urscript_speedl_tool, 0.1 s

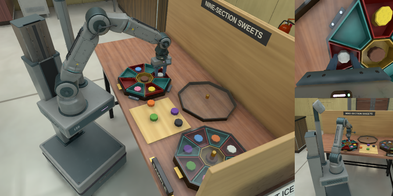R 97 759 1002, 0 100 0, -92 0 -40, 39. Base. Camera 790, 2 69 72, 100 -3 0

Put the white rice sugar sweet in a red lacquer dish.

speedl(in_tool([0.000, 0.000, 0.000, 0.00, 0.00, 0.00]), a=5)
rq_move(166)
set_base([0.000, 0.000, 0.00])
